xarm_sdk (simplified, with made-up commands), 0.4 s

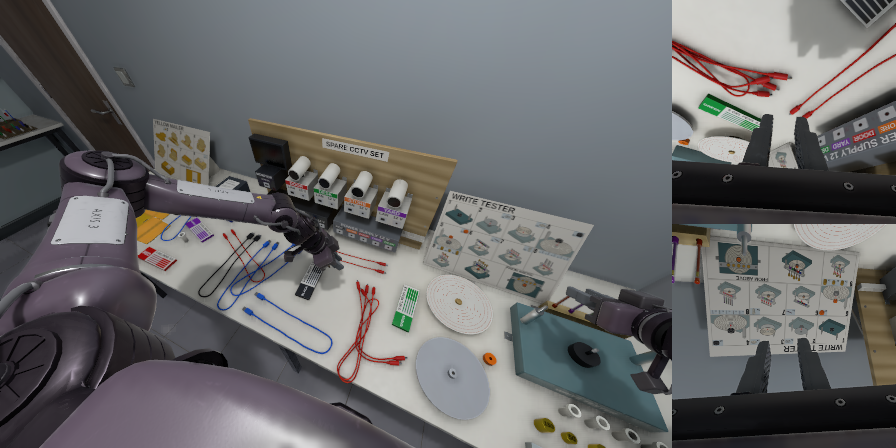R 553 -361 315, 76 20 -62, -26 97 0, 26. L 508 192 165, 28 -41 -87, 82 57 0, 21. Base. Head 24 46. Camera 129 32 773, 63 28 -72, 41 -91 0
right.set_servo_cartesian([553.3, -360.8, 314.7, -180.0, 51.8, -165.1])
right.set_gripper_position(203)
left.set_servo_cartesian([508.1, 192.2, 165.1, 180.0, 29.7, 124.8])
left.set_gripper_position(165)
base.move(0.0, 0.0, 0.0)
head.move(23.9, 46.1)

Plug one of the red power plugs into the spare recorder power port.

right.set_servo_cartesian([553.5, -361.0, 316.5, -180.0, 51.9, -165.2])
left.set_servo_cartesian([508.1, 192.3, 135.8, 179.9, 29.7, 124.8])
